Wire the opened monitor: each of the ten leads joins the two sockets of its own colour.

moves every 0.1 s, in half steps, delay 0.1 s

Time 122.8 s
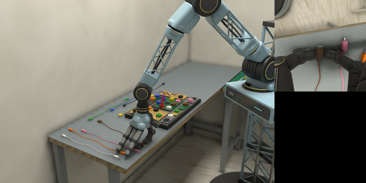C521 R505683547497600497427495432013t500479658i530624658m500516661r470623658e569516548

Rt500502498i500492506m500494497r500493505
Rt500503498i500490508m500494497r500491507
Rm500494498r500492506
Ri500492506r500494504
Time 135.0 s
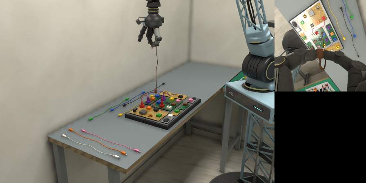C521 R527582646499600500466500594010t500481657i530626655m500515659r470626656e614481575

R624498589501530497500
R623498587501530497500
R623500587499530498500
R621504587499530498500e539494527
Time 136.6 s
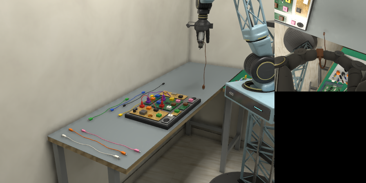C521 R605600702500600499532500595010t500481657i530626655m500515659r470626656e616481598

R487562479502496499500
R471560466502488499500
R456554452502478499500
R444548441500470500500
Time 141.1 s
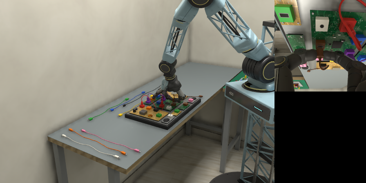C521 R556668647519593532418497557010t500482657i530626655m500515659r470626656e571507567

R501514502
R501518502
R501522502
R501522502
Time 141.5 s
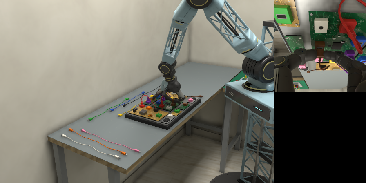C521 R555670647519593532418496557010t500482657i530626655m500515659r470626656e570508568

R501516502
hold
hold
R501510502t500512494m500480490
R501504502t500501500m500499500
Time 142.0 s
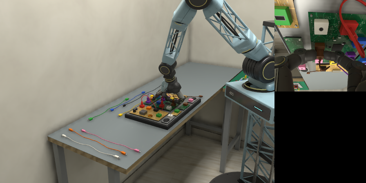C521 R555671647518593532418496557010t500481657i530626655m500515659r470626656e569509568

R503504501500500500500t500499500
R503504501m500501500
R501500502t500499500
R500496500t500499500
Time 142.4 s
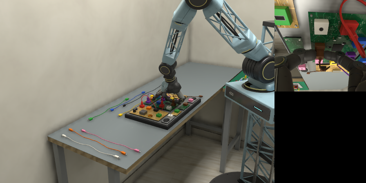C521 R556671648518593532418496557014t500480657i530626655m500517659r470626656e569509568

R496486495498500501500t500495500m500504500
R492474490497500503500t500490501i500500501m500510500r500499501
R491458486493500504500t500488502i500499501m500512500
R490446482487500506500t500494501m500507501
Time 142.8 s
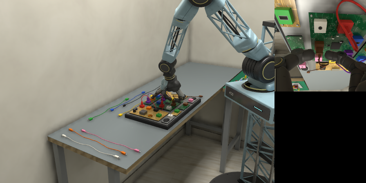C521 R554667646517594531418496557025t500474658i530627655m500523659r470626656e572507568

R488440483482500510500t500499500
R488444485482500510500e571446541
R492456490486500507500e553462532
R494472494489500506500e535476522
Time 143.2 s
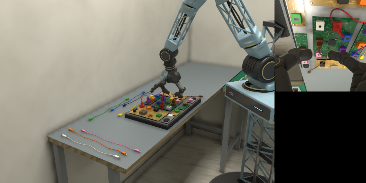C521 R552655642511597520418497558034t500470658i530625656m500527660r470625656e586495575

R497488499i500500501e517488513
R500496500
R499500498
Ri500499501
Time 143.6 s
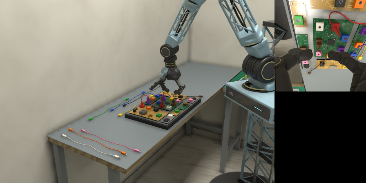C521 R551653642509598517418498558033t500471658i530625656m500527660r470625656e591492578

hold
hold
R500486500m500499500
R500468500t500505498i500498501m500492497r500497503
R503442503500496500500t500501500i500500499m500499500r500499500
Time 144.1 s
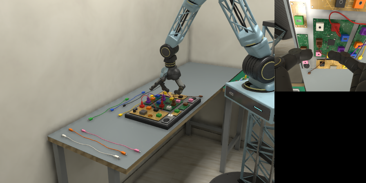C521 R551651642509598517418498558033t500471658i530625657m500527660r470625657e593490577

R509426508498490501500t500504499i500499500m500494498r500498501
R519426517498476501500t500509496i500499500m500487494r500496503
R529438528498460501500t500500501i500505496m500501501r500505496
R538462536497446499500i500505496r500508493
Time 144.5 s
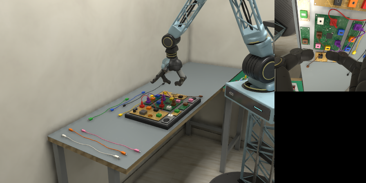C521 R554636644506598517412497547016t500477656i530617663m500517656r470617663e611482581

R543484540497440499500i500505496
R542498541497440499500i500505496r500504496
R539506539497444499500t500499500r500500499
R538510538497446499500
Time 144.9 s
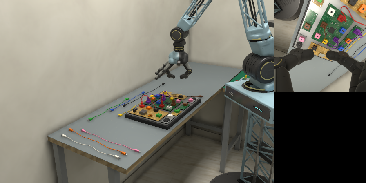C521 R561633651500599515401498511027t500473658i530622659m500524660r470625656e620479588

R538514536496448499500
R537516534497448499500r500501500
R534518533497450499500
R534520533497450499500
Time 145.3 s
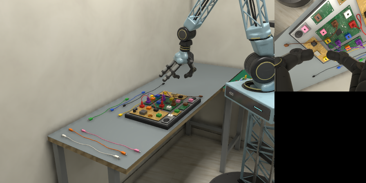C521 R569636659495599512404499472028t500473658i530623659m500524660r470625656e623479595

R535522534497450499500
R537522534499448496500
R537522534499448496500
R538522536499446496500
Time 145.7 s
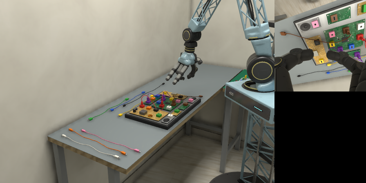C521 R576640666493599507421499438028t500473658i530623659m500524660r470625657e622480603

R540524537499444496500
R541526539499442496500
R542528541499440496500
R545532544501438496500
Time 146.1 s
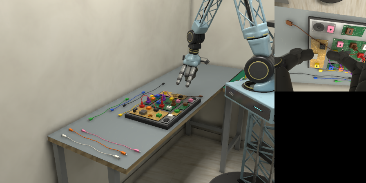C521 R586646675493600502457499410028t500473658i530623659m500524660r470625657e621482616

R546534541501438496500
R536530532501450496500
R525524523501466497500
R517522518501474497500
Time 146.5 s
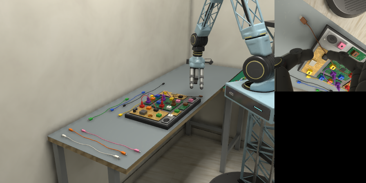C521 R594653682495600500496499400028t500473658i530623659m500524660r470625657e621486627

R516520516501476497500
R519522517502476499500
R520522516500476500500e519512538
R520524516499474498500e531512546
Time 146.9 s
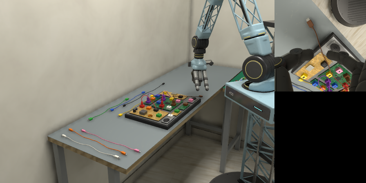C521 R598658686496600499515500401028t500473658i530623659m500524660r470625657e623488634

R519528519501474497500e537514553
R519530519501474497500e536518555
R519530519501472497500e535520552
R519532519502472499500e534522550
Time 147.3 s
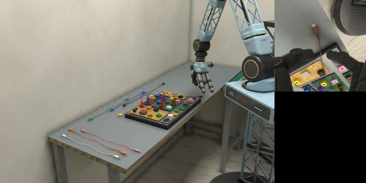C521 R602663690498600499534499406028t500473658i530623659m500524660r470625657e630492645

R519532519502472499500e534522550
R524540521502470499500e534528556
R526552525501464497500e534538567
R522550522501468497500e525538559
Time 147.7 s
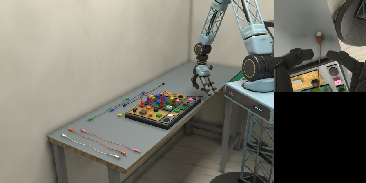C521 R606670694499600500552500414028t500473658i530623659m500524660r470625657e635496654

R513534513502482499500e510526535
R505516502503492501500
R502506499
hold
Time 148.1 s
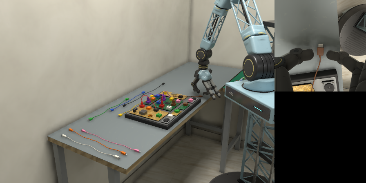C521 R609678697500600500565500424028t500473658i530623659m500524660r470625657e639502663

hold
hold
R497504499
R496510495499502498500e495508510
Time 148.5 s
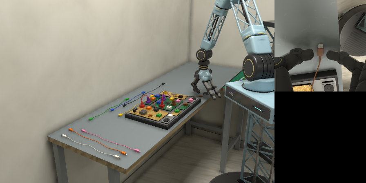C521 R609678697500600501565501424028t500473658i530623659m500524660r470625657e639502663

R493518492e493512515
R493520492
R496520493
R497514497e500512513
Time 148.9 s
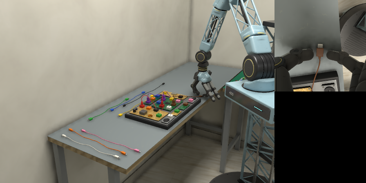C521 R608682695500600500564500423028t500473658i530623659m500524660r470625657e636505666

R500510500500502500500
hold
R499502498
hold
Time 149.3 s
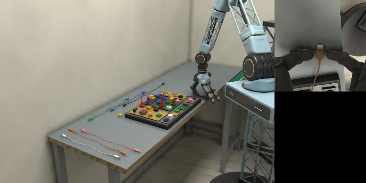C521 R607683695500600500564500423028t500473658i530623659m500524660r470625657e637506667

hold
Rt500504500m500497500
Rt500505500m500496500
hold
Rt500504500m500496500
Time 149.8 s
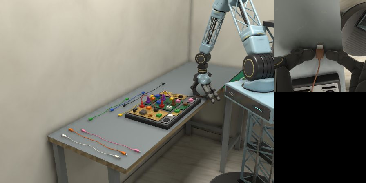C521 R607684695500600500564500423022t500476658i530623659m500522660r470625657e637506667

Rm500496500
Rt500503500m500496500
Rt500503500m500496501
Rt500504500m500496501
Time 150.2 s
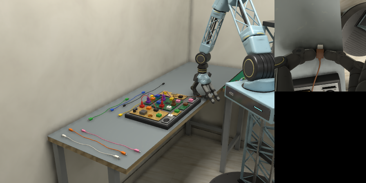C521 R607683695500600500564500423015t500479658i530623659m500517660r470625657e636506667

Rt500499500m500499500
R500502500t500501499i500501499m500497498r500499501
Rt500502498i500496503m500495497r500494505
R500500500i500492506r500490508
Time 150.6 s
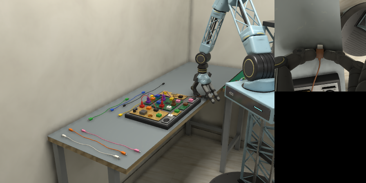C521 R607684695500600500564500423014t500479658i530622659m500517660r470624657e637506667

Rt500503499i500491507m500495498
Ri500494504m500495498r500492506
Rt500503499i500498502r500492506
Rr500492505
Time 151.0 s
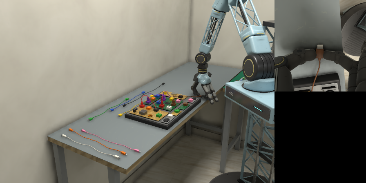C521 R607684695500600500564500423013t500480657i530607671m500516659r470613667e637506667

Ri500501499m500495498r500492505
Ri500502499r500504497
Ri500502498r500504497
Ri500504498
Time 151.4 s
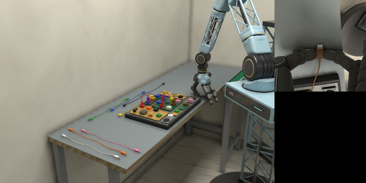C521 R607684695500600500564500423013t500480657i530609670m500516659r470609669e637506667

Ri500503498r500504497
Ri500504497r500504497
Ri500504497r500504497
Rr500504497
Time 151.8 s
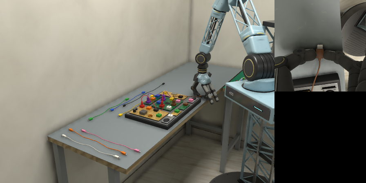C521 R607684695500600500564500423013t500480657i530612667m500516659r470614665e637506667

hold
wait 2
R500492500i500511490r500510492
R499482496500502500500
R500466483500512500500
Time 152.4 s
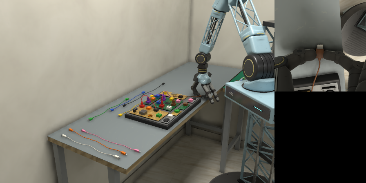C521 R607682695501600500564500423013t500480657i530619661m500516659r470622659e637504666

R500452468500524500500
R499448443500540500500i500502499
R498454427498554501500
R497476425498554501500
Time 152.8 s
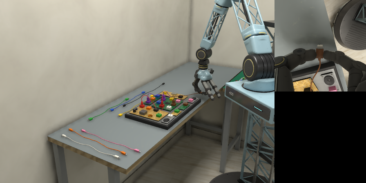C521 R607673686500600500545500411013t500480657i530627655m500516659r470626655e637495653

R498496439498546501500
R495510461498528501500
R496512482500512500500
hold
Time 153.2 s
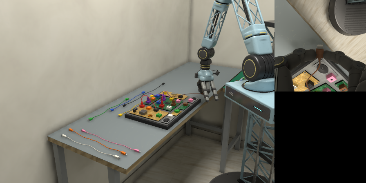C521 R607672676500600500519500402013t500480657i530627655m500516659r470626655e633493648

hold
R500500500
hold
hold
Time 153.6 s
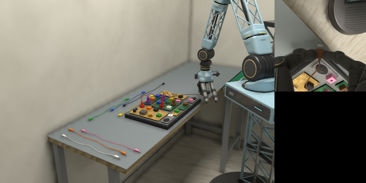C521 R607673675500600500518500402013t500480657i530626655m500516659r470626655e631493648

hold
R500502500
R497508499
R497514497
R496518495499502496500
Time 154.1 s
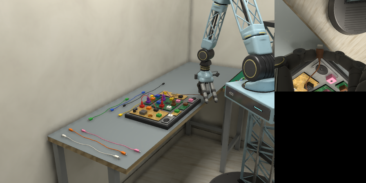C521 R607673675500600500518500402013t500480657i530626655m500516659r470626655e631494649

R496520495500502487500
R495520498499500479500e428520499
R493518498500500468500e422524500
R498514501500502462500e420530502
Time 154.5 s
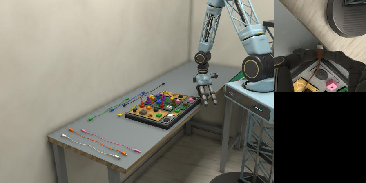C521 R606678674508600499517498402013t500480657i530626655m500516659r470626655e621497650

R498512501500502462500e422532500
R497512499502502468500e428534499
R497510499500502477500e443528501
R498506501500500483500e462520500
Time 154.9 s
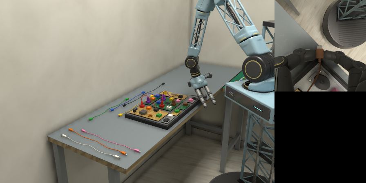C521 R607680674533595499515494401012t500480657i530626655m500516659r470626655e606503650

hold
hold
hold
hold
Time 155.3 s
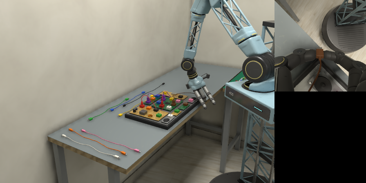C521 R607681674539592499514493401012t500480657i530626655m500516659r470626655e602506650

hold
Rt500504498i500497502m500494497r500498502
R502498499t500513494i500494505m500481489r500495505
R508492499t500521488i500493506m500470479r500491508
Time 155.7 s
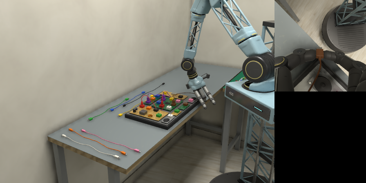C521 R607681674539592499514493401012t500480657i530624657m500516659r470626656e602506650

R515486501500500506500t500522486i500492506m500467476r500491507
R525478504500500519500t500522486i500492506r500492507
R532474506500500532500i500492506r500492506e585454488
R530476507500498532500i500492505m500466476r500492505e584458486
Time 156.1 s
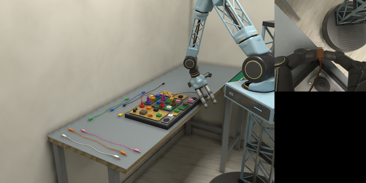C521 R610678675531595499515494401010t500482657i530615664m500515659r470615665e612499648

R521480505500498530500i500492505r500492505e575468491
R516484505501500527500i500492505r500492505e575474497
R518486504500500525500i500492505m500466475r500492505e577480501
R516488503499500522500i500492505r500492504e575486504
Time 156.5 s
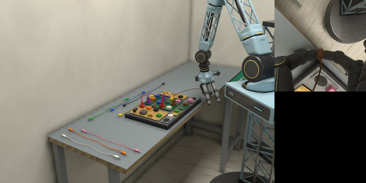C521 R613674676513599500516498401010t500482657i530607670m500515659r470607670e624495647

R511490502500500517500i500491504e565490505
R507494502501500510500
R502498499i500495502r500496502
hold
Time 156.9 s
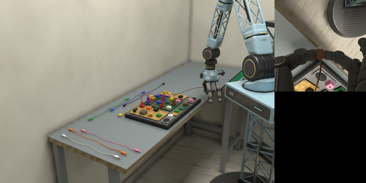C521 R616672676500600500517500401010t500482657i530597675m500515659r470599674e636492648

hold
Ri500502500r500503498
Ri500515492r500518489
Ri500521487r500521487
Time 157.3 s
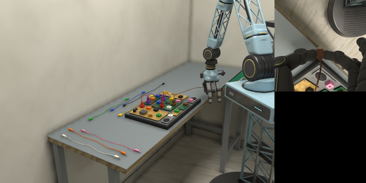C521 R616672676500600500517500401010t500482657i530596676m500515659r470596676e636492648

Ri500521487r500521486
Ri500517487r500515489
Ri500512490r500511491
hold
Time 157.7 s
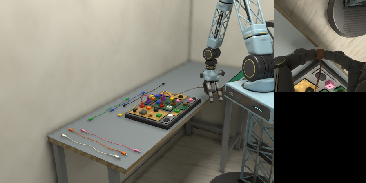C521 R616672676500600500517500401010t500482657i530620661m500515659r470620661e636492648

Ri500506494
Ri500507494
hold
hold
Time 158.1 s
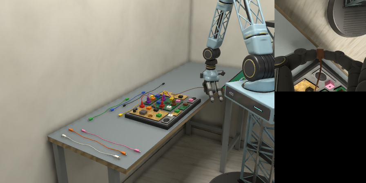C521 R616672676500600500517500401010t500482657i530623659m500515659r470626655e636492648

R492490494499496503500
R483478487498490505500
R469460477496482508500
R457446468495476510500
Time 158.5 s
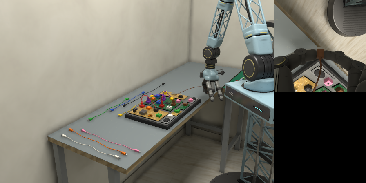C521 R614670675499600499520499402010t500482657i530626656m500515659r470626655e639491646

R449442463494472513500e548472454
R446442461493470515500
R437448458491468516500
R440464461491470511500
